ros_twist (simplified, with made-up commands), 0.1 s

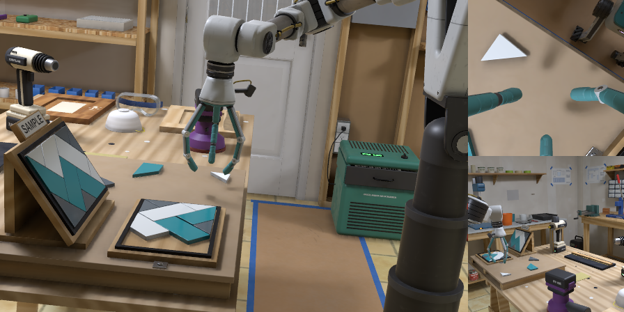R 436 -254 105, 2 -4 -100, 3 100 -4, 66, tips 0 -39 199, 34 20 199, -34 20 199. Base. Camera 450 1139 534, -4 -96 -28, -100 2 9

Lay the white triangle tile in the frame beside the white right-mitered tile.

twist: {linear: {x: -0.074, y: -0.207, z: -0.013}, angular: {x: 0.07, y: 0.06, z: 0.18}}
gripper: {position: 0.066}
thumb: {thumb_x: 0.000, thumb_y: 0.000, thumb_z: 0.000}
index: {index_x: 0.000, index_y: 0.000, index_z: 0.000}
middle: {middle_x: 0.000, middle_y: 0.000, middle_z: 0.000}
cmd_vel: {linear: {x: 0.000, y: 0.000}, angular: {z: 0.00}}
